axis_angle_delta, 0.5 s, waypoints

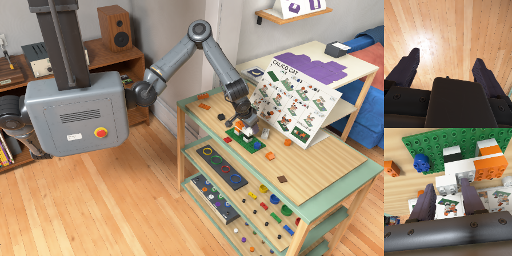R -75 -718 887, 15 -47 -87, 95 30 0, 44. L 535 175 602, 0 0 -100, 0 -100 0, 94. Base. Camera -1026 -94 1755, 74 -26 -62, -31 -95 2

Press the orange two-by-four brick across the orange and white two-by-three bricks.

right position: 2.0 0.8 4.2; rotation: 0.28 -0.02 0.96 8.9
left position: 0.0 0.0 0.0
base: 0.0 0.0 0.0
